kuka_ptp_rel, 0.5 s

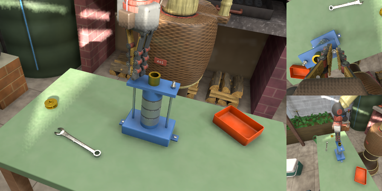R joints -8 16 27 88 0 48 23, 611 79 214, -1 0 -100, -26 -97 0, 12. Torso joints 258. Camera 1091 317 547, -72 -31 -62, -44 89 6

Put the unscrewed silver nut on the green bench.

PTP_REL {A1 2.17, A2 -1.52, A3 -1.10, A4 0.08, A5 -0.06, A6 2.52, A7 0.00}
GRIP(9.1)
